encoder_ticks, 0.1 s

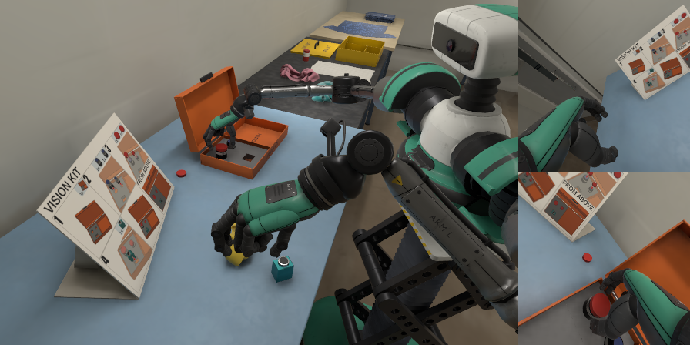R joints 50 66 -47 83 68 -51 8, 579 -422 921, 1 0 -100, 100 7 1, 55, tips 15 12 124, 24 81 125, 6 82 125, -10 41 62, -21 39 56. L joints 77 73 -46 116 69 -82 38, 500 298 1178, 14 0 -99, -99 0 -14, 56, tips 15 -11 124, 24 -82 125, 6 -83 125, -10 -40 66, -21 -39 60. Torso joints 294. Base. Camera 530 645 1555, -7 -82 -57, -100 5 6
2614,2795,1508,2990,2823,1467,2142,55,15,12,124,24,81,125,6,82,125,-10,41,62,-21,39,56,2929,2875,1524,3373,2831,1112,2484,56,15,-11,124,24,-82,125,6,-83,125,-10,-40,66,-21,-39,60,294,0,0,2048

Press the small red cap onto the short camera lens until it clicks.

2626,2797,1513,2995,2824,1446,2148,55,15,11,124,25,81,125,6,82,125,-10,41,64,-21,39,58,2928,2875,1524,3374,2831,1112,2484,56,15,-12,124,24,-83,125,6,-83,125,-10,-40,66,-22,-39,59,294,0,0,2048
